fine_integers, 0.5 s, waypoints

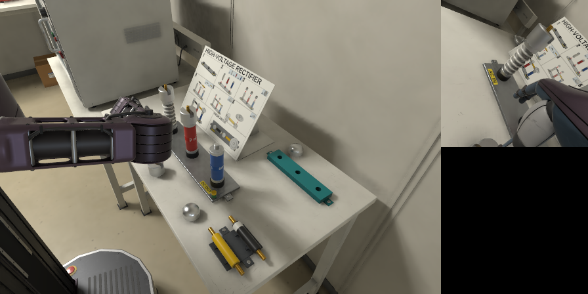R 386 180 107, 0 0 -100, 67 74 0, 81, tips 13 -9 104, 20 88 105, 5 88 105, -9 34 55, -18 34 49. Base. Camera 364 -581 701, 25 71 -66, 94 -33 -1
38627,18045,10678,-11294,-29306,-41,8060,1291,-913,10351,1988,8751,10479,529,8824,10539,-851,3425,5546,-1794,3366,4937,0,0,0

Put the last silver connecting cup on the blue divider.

37826,14352,6722,-11416,-29267,-12,8032,1295,-924,10347,1964,8691,10461,525,8841,10538,-853,3425,5549,-1790,3265,5019,-34,-6,-7
